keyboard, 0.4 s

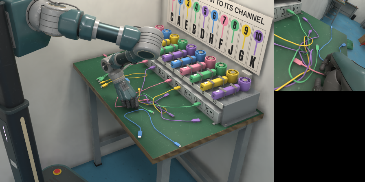R -17 897 1236, 16 97 15, 49 5 -87, 11, tips 18 28 106, 18 65 107, 6 43 74, -10 40 66, -22 39 60. Base. Camera 892, 0 55 83, 100 0 0

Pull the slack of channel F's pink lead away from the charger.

> s1 x4 thumb 0 4 -1 index 0 -4 0
